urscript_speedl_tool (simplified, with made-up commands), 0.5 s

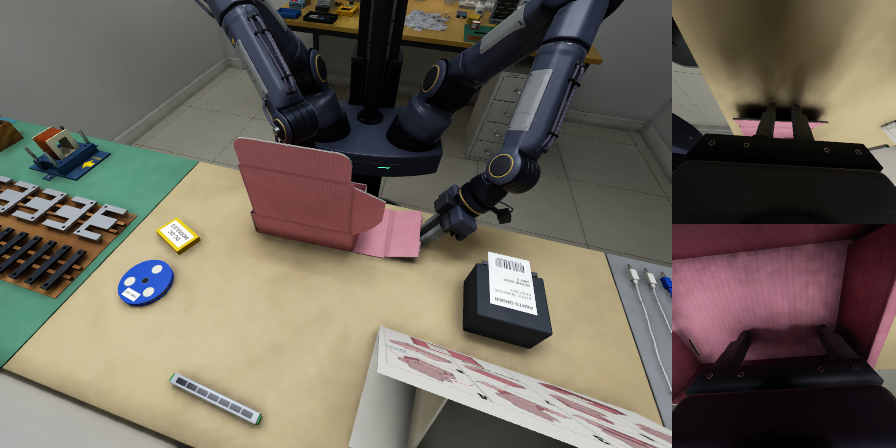R -70 540 518, 0 100 0, -97 0 24, 98. L 211 537 422, -51 86 1, -16 -8 -98, 22. Base. Camera 554, 2 76 64, 100 -2 0

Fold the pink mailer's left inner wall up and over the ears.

right: speedl(in_tool([0.000, 0.000, 0.000, 0.00, 0.00, 0.00]), a=5)
right: rq_move(27)
left: speedl(in_tool([-0.018, 0.001, 0.012, 0.18, -0.34, 0.04]), a=5)
left: rq_move(204)
set_base([0.000, 0.000, 0.000])
